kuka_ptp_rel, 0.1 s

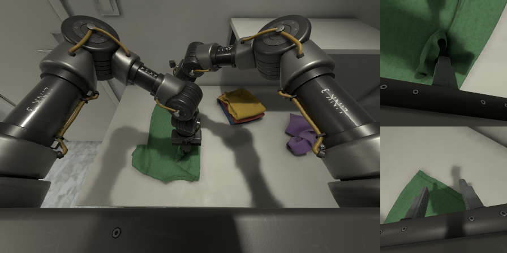R joints 100 -5 -121 68 -35 2 -54, 674 92 98, 39 39 -83, 71 -71 0, 56. L joints 99 -3 -115 112 -63 -1 22, 391 13 28, 0 0 -100, -1 -100 0, 0. Torso joints 667. Base. Head 0 54. Camera 123 -1 573, 58 0 -81, 0 -100 0

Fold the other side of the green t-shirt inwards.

R: PTP_REL {A1 -0.19, A2 -0.40, A3 0.03, A4 -0.41, A5 -0.03, A6 0.00, A7 0.05}
L: PTP_REL {A1 0.05, A2 1.47, A3 -0.30, A4 1.42, A5 0.00, A6 -0.61, A7 -0.23}
L: GRIP(0.5)
